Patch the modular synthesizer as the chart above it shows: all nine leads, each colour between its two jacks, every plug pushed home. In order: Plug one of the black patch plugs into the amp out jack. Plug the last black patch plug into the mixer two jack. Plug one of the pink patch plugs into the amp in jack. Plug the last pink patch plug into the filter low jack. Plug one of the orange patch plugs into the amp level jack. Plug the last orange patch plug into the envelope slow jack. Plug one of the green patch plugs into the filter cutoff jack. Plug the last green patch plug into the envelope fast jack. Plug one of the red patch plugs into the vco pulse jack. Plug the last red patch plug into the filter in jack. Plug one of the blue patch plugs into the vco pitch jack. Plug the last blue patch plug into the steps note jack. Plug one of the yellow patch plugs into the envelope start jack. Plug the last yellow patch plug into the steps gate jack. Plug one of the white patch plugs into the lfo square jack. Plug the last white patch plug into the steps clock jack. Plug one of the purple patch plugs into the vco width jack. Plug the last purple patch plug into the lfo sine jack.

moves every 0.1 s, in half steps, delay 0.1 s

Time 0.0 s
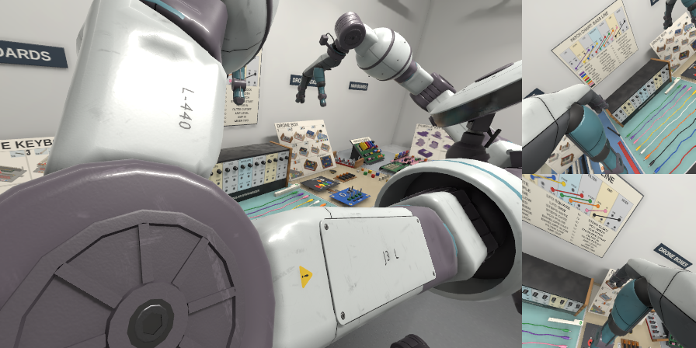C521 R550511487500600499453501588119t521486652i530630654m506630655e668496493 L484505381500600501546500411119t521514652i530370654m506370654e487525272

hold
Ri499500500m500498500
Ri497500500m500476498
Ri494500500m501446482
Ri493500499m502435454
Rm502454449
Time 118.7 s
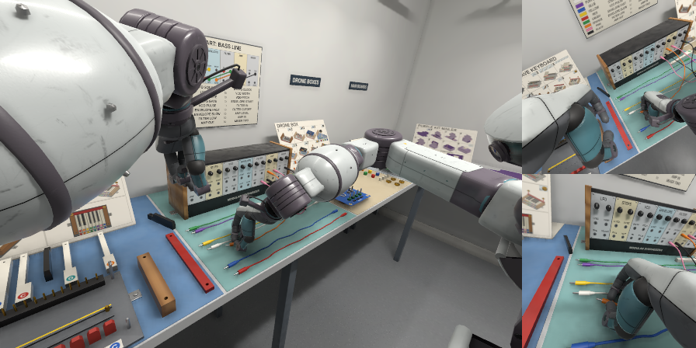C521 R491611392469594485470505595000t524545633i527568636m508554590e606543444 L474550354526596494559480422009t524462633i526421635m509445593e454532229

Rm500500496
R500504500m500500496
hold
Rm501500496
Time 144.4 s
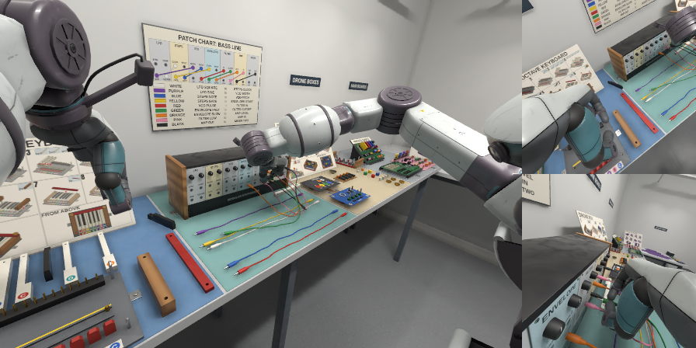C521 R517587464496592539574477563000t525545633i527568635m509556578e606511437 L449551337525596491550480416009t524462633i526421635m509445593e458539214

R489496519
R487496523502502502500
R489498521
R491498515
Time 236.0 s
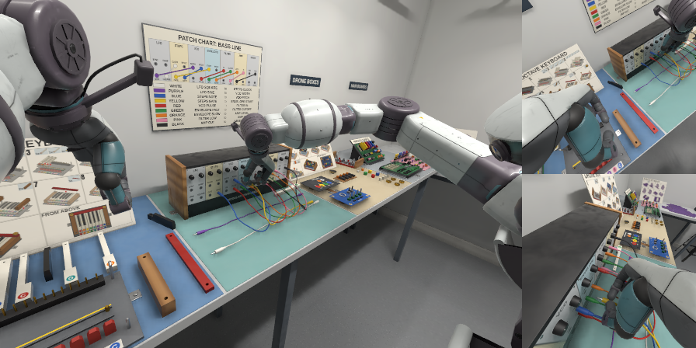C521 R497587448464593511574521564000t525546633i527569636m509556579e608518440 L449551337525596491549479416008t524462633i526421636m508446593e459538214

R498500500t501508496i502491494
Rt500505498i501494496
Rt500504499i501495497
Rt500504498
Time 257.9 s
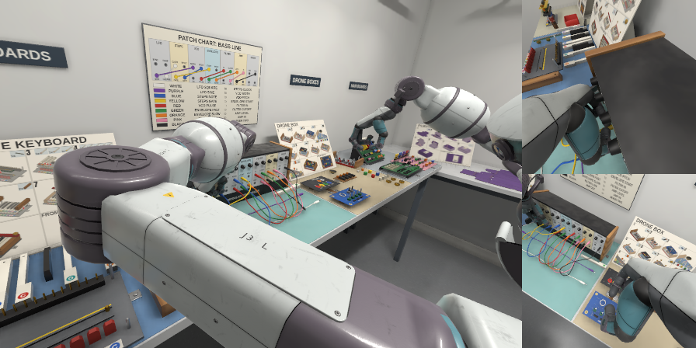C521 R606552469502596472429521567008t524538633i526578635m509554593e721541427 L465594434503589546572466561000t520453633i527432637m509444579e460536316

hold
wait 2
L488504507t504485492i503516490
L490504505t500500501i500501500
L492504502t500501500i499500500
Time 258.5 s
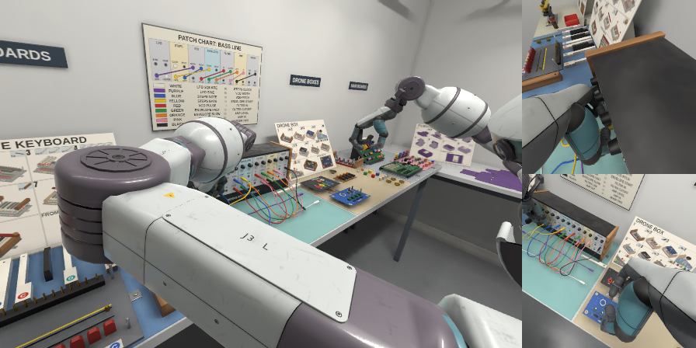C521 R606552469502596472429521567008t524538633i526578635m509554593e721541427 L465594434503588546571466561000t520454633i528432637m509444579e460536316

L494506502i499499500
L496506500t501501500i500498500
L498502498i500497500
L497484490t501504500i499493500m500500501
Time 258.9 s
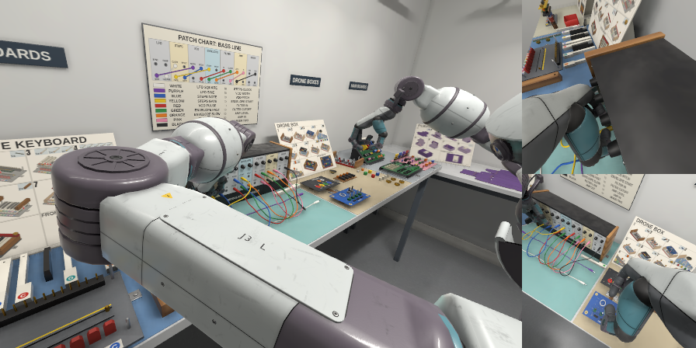C521 R606552469502596472429521567008t524538633i526578635m509554593e720541427 L464594434503588547572465561000t519456633i527431637m509444579e460536315

L501460476498500500500t503509500i498488499m500501506
L521440451496500502500t504509500i499491499m500502509e492462468
Re502498498 L548432429494502506500t503504500i500497499m500501509e492452462
L576432425491510511500t501499500m500500507e496452466
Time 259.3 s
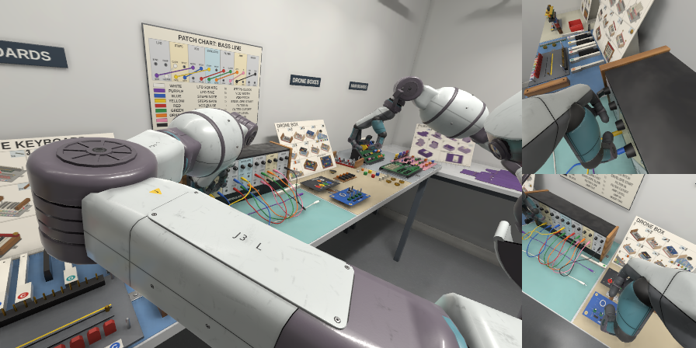C521 R605552469502596472429521567008t524538633i526578635m509554593e721541427 L467586427502589545572467561011t523465633i526420636m509446586e459532311

L594444434489522513500t500497500m500499505e503454480
L597464474491538511500t501498500i500501500
L591484510493550508500
L584500537494556506500
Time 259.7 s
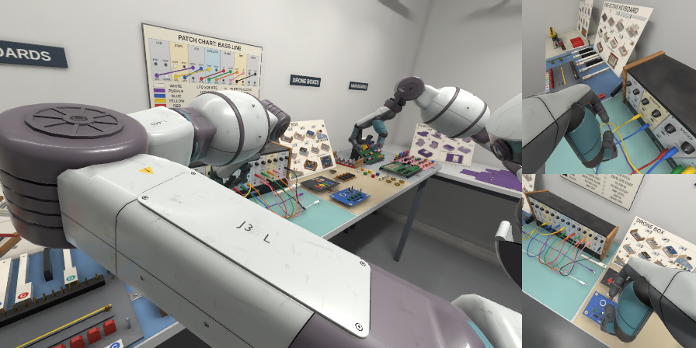C521 R606552469502596472429521567008t524538633i526578635m509554593e721541427 L485576417502592540585477547009t524462633i526421635m509446592e459523306

L581502547496558506500e514494529
L577504547498558506500e514494527
L577502547500558506500e511496523
L575504548502558504500e511500523
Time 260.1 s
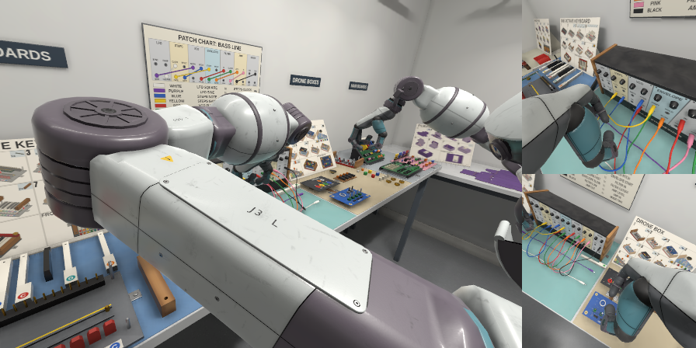C521 R606552469502596472429521567008t524538633i526578635m509554593e721541427 L502576426513593534598483510009t524462633i526421635m509445592e462522313

L575502550502558504500
L575504550502558504500
L575504550504558506500
L575502550506558504500e509514523
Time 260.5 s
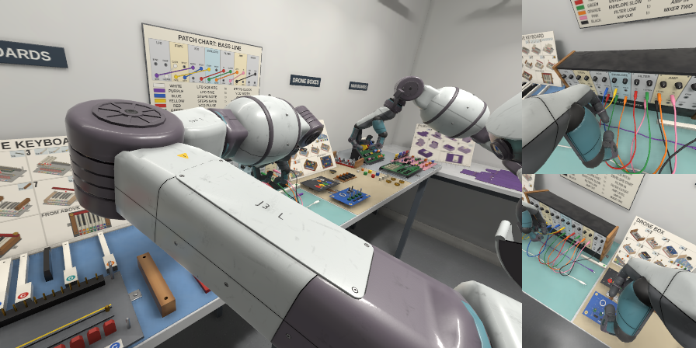C521 R606552469502596472429521567008t524538633i526578635m509554593e721541427 L518577436522594527594487470009t524462633i526421635m509445592e464522318

L575502550506558504500e512510525
L575504552506558504500e512516527
L577508551506558504500e514524533
L579526553506552502500e517532541
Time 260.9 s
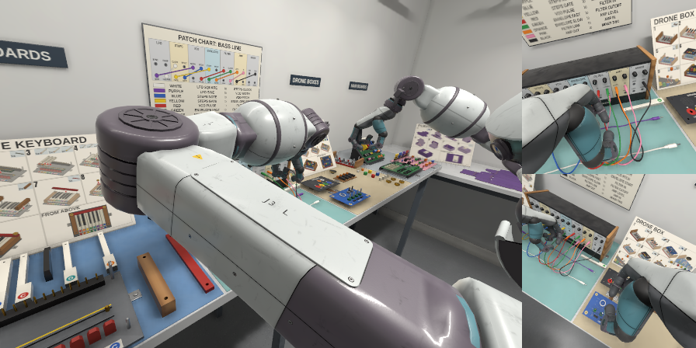C521 R606552469502596472429521567008t524538633i526578635m509554593e721541427 L534578445527594519574492434009t524462633i526421635m509445592e467525325

L582540555508546500500e523536547
L577560547506532500500
L565572540504518500500
L550570531502508498500
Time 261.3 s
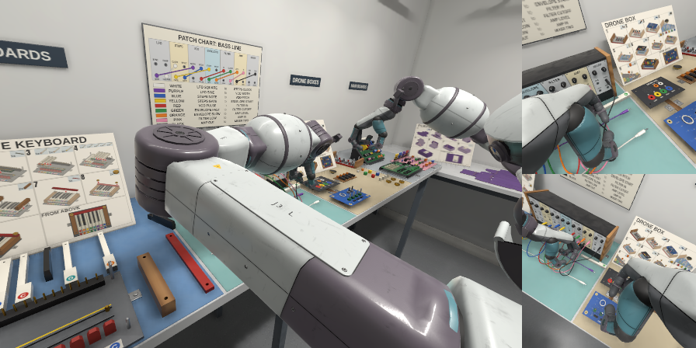C521 R606552469502596472429521567008t524538633i526578635m509554593e720541427 L550587455531594513553495415009t524462633i526421635m509445592e472531335

L535558522e520534531
L519534511
hold
L500502498502500500500
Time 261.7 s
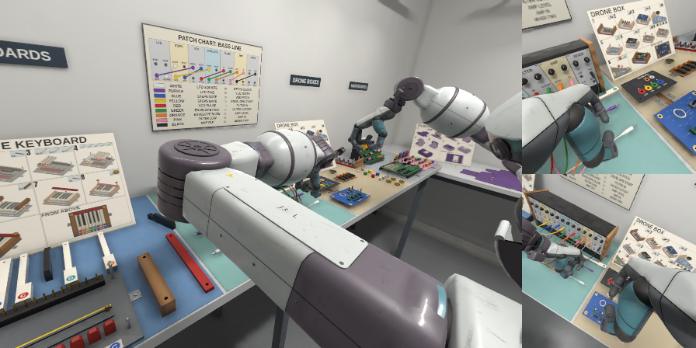C521 R606552469502596472429521567008t524538633i526578635m509554593e721541427 L556597459532594513551494414009t524462633i526421635m509445592e477538341

L500498500
hold
L504502504
L519506513
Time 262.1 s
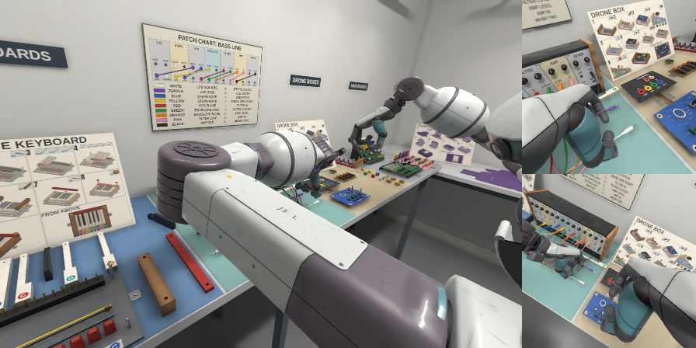C521 R606552469502596472429521567008t524538633i526578635m509554593e721541427 L556597459532594513551495414009t524462633i526421635m509445592e477539341

L536514526502500502500
L544522531e534508538
L540528530e532510534
L525530519e519512521
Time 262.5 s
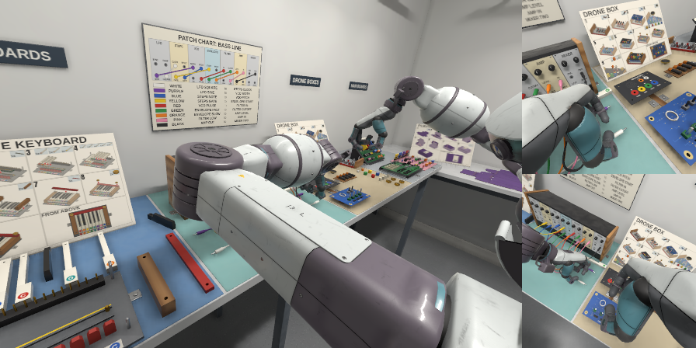C521 R606552469502596472429521567008t524538633i526578635m509554593e721541427 L563600465531594514551496414009t524462633i526421635m509445592e481540347

L508530506
L498528500
L500526500
L502528500
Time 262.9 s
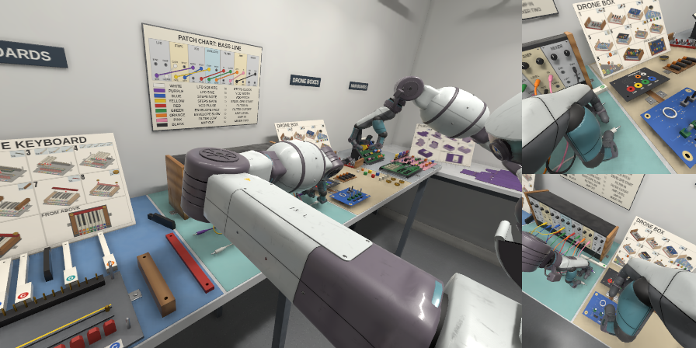C521 R606552469502596472429521567008t524538633i526578635m509554593e721541427 L565606466531594514551496414009t524462633i526421635m509445592e484543350

L502526500
L500516500
hold
L500504498i500501500
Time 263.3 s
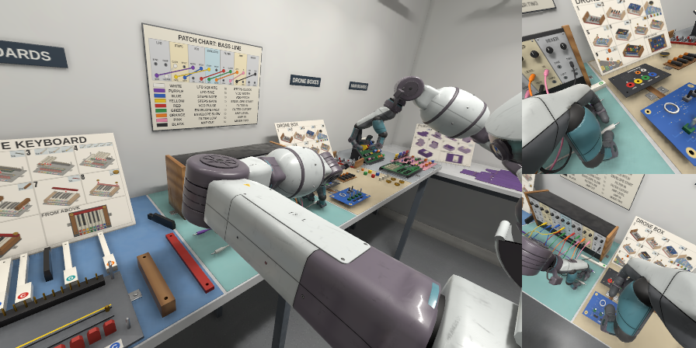C521 R606552469502596472429521567008t524538633i526578635m509554593e721541427 L566610466531594514551496414008t524462633i526422635m509445592e484547350

Lt500496498i500504498m500500498
Lt500493497i501508497m500501496
Lt501492497i502508497
Lt501494498i501506498m500500496
Lt500496499i500504499m500500496
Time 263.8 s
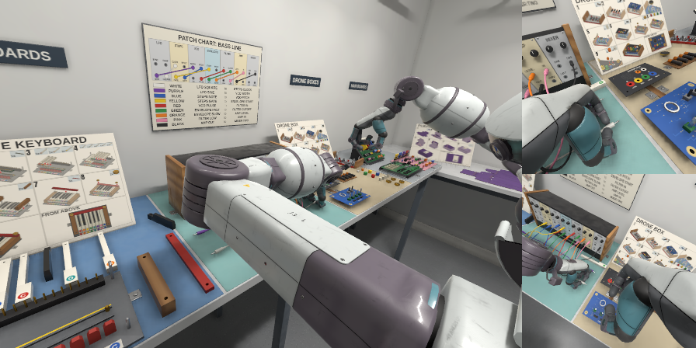C521 R606552469502596472429521567008t524538633i526578635m509554593e721541427 L565611466531594514551496414000t525456631i528429632m509446589e484547350

Lt500499501i500501501m500500496
L500502502t500501501i500500501m500500496
Lt500500501i500501501m500500496
L500504500t500499500i500502500m500500496
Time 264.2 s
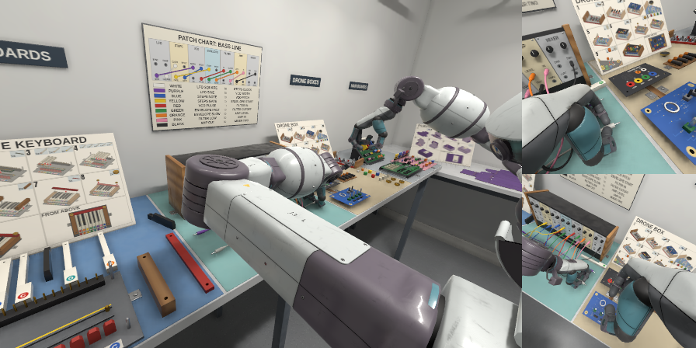C521 R606552469502596472429521567008t524538633i526578635m509554593e721541427 L565611466531594514551496414000t525455631i528430633m509446584e484547350

Li500501500m500499498
Lt500498500i500501500m500499500
Lm500499503
Lm500500503
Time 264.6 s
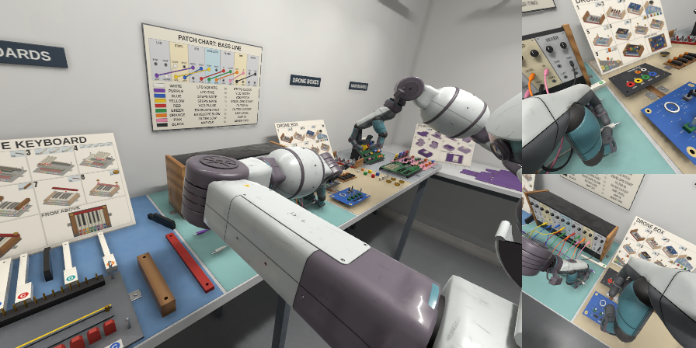C521 R606552469502596472429521567008t524538633i526578635m509554593e721541427 L565611466531594514551496414000t525455631i527430633m509445581e484547350

Lm500500503
Li500502500m500500502
Lm500500502
L500502500
L500490500m500500502
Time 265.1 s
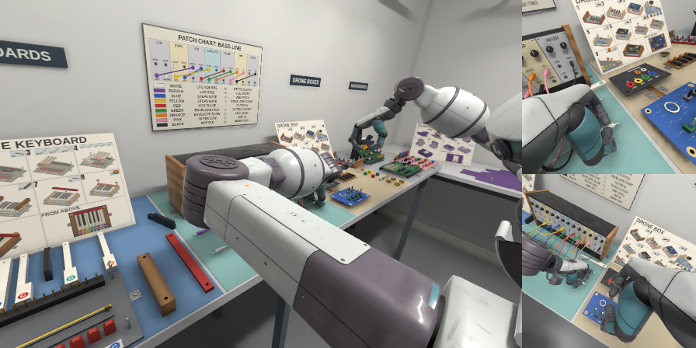C521 R606552469502596472429521567008t524538633i526578635m509554593e721541427 L565611466531594514551496414000t525455632i527430634m509445585e484547350

L500472500
L504450494500496500500t500497500
L511436479500492500500i501503499m500500499e500460496
L527436442498482498500t500496499i501504498m500500496e500446492
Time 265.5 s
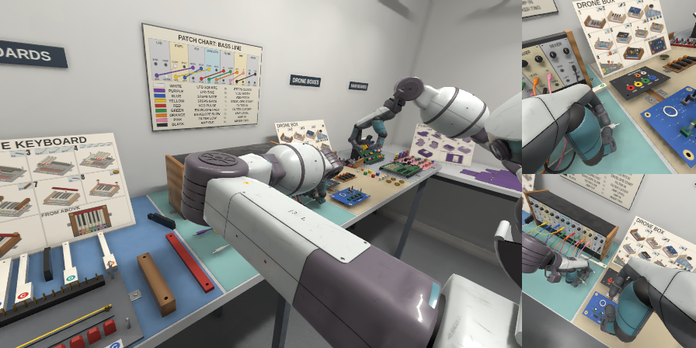C521 R606552469502596472429521567008t524538633i526578635m509554593e721541427 L566605466531594515552496414000t525455632i527430635m509445587e484545350

L538444403494472498500i501505498e495444486
L525450378494462496500t500495498i501506497m500500496e487454479
L498456370492458496500m500499497e476460467
L458462376492456494500t500494497i501507496e463462450
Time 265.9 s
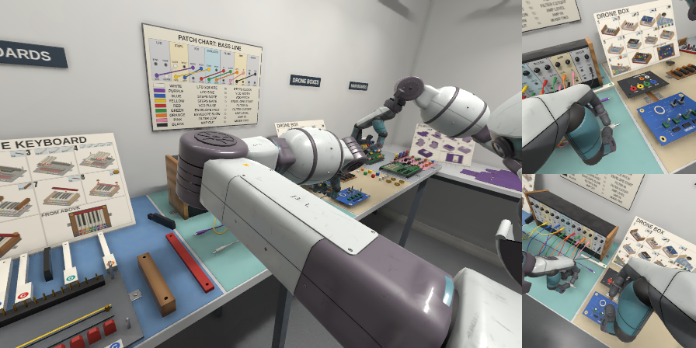C521 R606552469502596472429521567008t524538633i526578635m509554593e721541427 L571593449530594519566494425000t524454633i528430635m509445582e482534347

L429460386492458494500t501493497m500500499e452462435
L409468391492460494500i501508496e443476419
L402466398494460494500t501492497e442478411
L400468400494460494500t501491496i502509495e444480405
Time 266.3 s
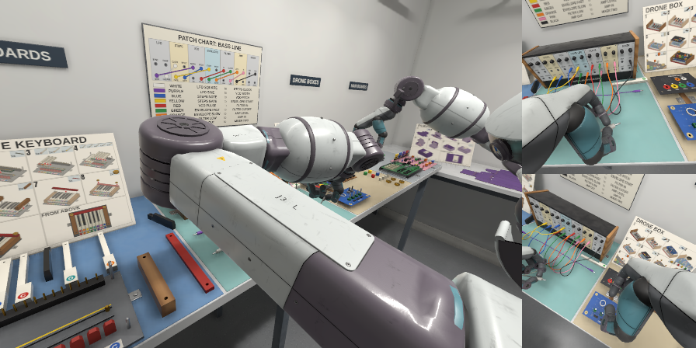C521 R606552469502596472429521567008t524538633i526578635m509554593e721541427 L559585425527593524585488449000t524454633i527431635m509445580e472528333

L400468402494462494500i502510495e446484399
L396468406494462494500e450488395
L391466414494460494500t501490495i502511494e453490393
L381464427496460494500e459490388
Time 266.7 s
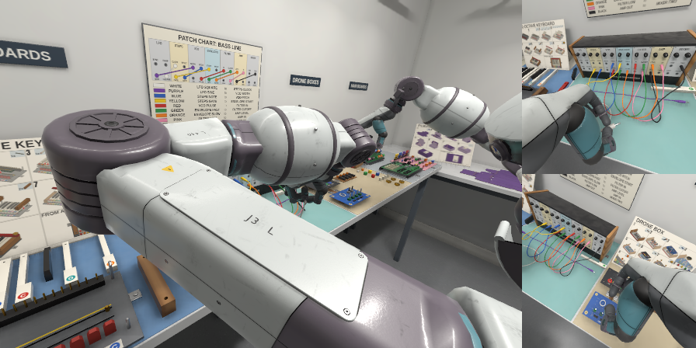C521 R606552469502596472429521567008t524538633i526578635m509554593e721541427 L538579405524592530595483474000t524454633i527431635m509445580e461525312

L374466440496460494500t501489495m500500499e467492392
L369468456498458492500e474500401
L366474474498456492500e479508419
L366502502500454494500e487516453
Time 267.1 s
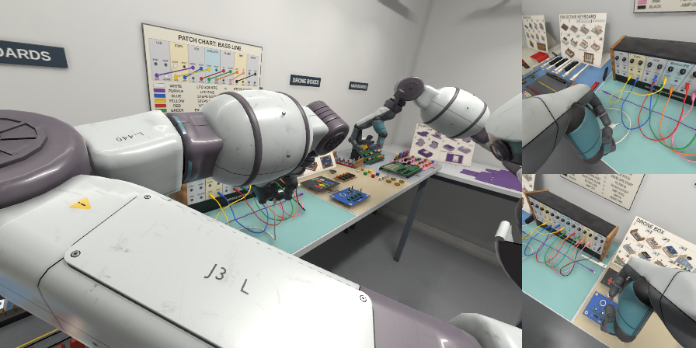C521 R606552469502596472429521567008t524538633i526578635m509554593e721541427 L513571392520591535597478502000t524454633i527431635m509445579e453524290

L375538528500452494500e491526487
L395570550500454494500
L416590565502458494500
L430592572502462496500
